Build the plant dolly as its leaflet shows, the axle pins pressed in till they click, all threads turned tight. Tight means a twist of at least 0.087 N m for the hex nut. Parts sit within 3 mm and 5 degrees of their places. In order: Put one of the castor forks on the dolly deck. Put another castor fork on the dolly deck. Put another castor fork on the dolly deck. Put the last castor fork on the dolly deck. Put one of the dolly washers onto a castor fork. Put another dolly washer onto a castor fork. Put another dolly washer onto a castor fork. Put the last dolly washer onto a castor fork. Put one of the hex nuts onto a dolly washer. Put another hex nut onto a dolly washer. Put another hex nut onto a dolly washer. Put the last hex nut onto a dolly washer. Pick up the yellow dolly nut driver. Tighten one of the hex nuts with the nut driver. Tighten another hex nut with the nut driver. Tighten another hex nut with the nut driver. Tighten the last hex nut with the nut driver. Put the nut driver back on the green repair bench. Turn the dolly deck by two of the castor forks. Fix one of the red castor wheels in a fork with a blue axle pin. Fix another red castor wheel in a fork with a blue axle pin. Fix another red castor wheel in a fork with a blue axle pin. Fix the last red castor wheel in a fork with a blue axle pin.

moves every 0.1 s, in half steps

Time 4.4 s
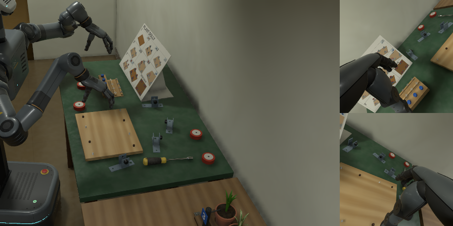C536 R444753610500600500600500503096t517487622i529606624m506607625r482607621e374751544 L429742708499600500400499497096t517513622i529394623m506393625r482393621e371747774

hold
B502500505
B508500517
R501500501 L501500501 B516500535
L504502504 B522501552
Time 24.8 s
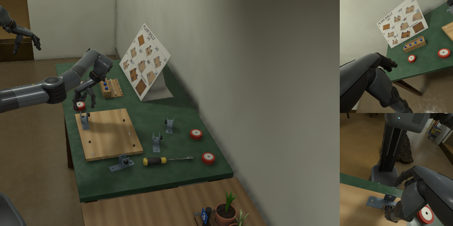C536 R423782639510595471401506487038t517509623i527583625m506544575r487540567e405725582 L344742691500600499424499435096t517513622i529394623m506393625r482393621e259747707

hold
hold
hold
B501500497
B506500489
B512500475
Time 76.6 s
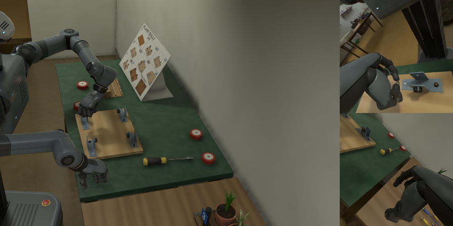C536 R456774509500600500585500552037t517509623i527583625m506544575r487540566e351711474 L428790626500600501563499577000t517467607i525445609m506456565r487458558e393734712

L492544472497506500500
L494528489
L497512497
L499502499
hold
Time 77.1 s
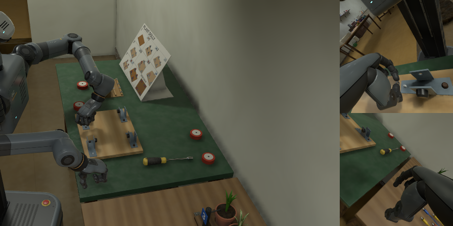C536 R456774509500600500585500552037t517509623i527583625m506544575r487540566e351711474 L427797622500600500565500576000t517467607i525445609m506456565r487458558e396738710

L500500500
L499504504
L497512508
L496516510
L497518508
L499514504
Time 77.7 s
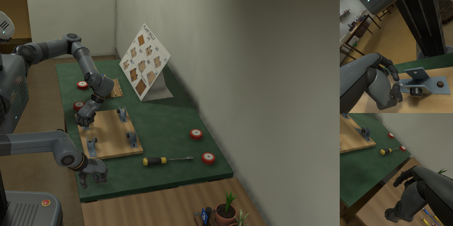C536 R456774509500600500585500552037t517509623i527583625m506544575r487540566e351711474 L426800624500600500565500576000t517467607i525445609m506456565r487458558e395738711

hold
Lt501496499
hold
hold
hold
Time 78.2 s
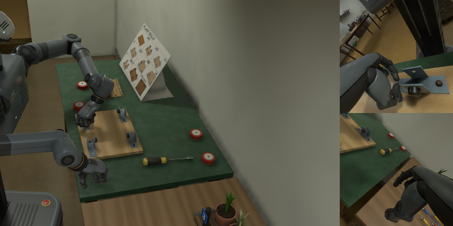C536 R456774509500600500585500552037t517509623i527583625m506544575r487540566e351711474 L426800624500600500565500576000t517467608i525445609m506456565r487458558e395739711

L499500499
L499502499
L500504500
L500506500
L500506500
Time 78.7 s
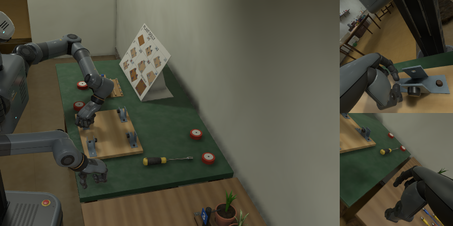C536 R456774509500600500585500552037t517509623i527583625m506544575r487540566e351711474 L426801624500600500565500576000t517467608i525445609m506456565r487458558e395739711

L500506500
L500506500
hold
hold
L500500500
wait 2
Lt500498499i500502499
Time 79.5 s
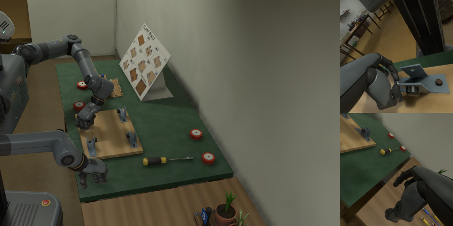C536 R456774509500600500585500552037t517509623i527583625m506544575r487540566e351711474 L426802624500600500565500576000t517467608i525445609m506456565r487458558e395740711

Lt500499500i500501500
Lt500501500i500499500
Lt500502500i500498500
Lt500503500i500497500
Lt500507500i501491500m500500504r500501503
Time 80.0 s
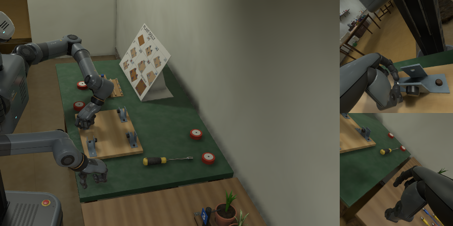C536 R456774509500600500585500552037t517509623i527583625m506544575r487540566e351711474 L426803624500600500565500576002t517469608i525444609m506456565r487458558e395740711

Lt500504500m500500506r500501505
Lt500501500m500501507r500501505
Lm500500506r500501505
hold
L500492500
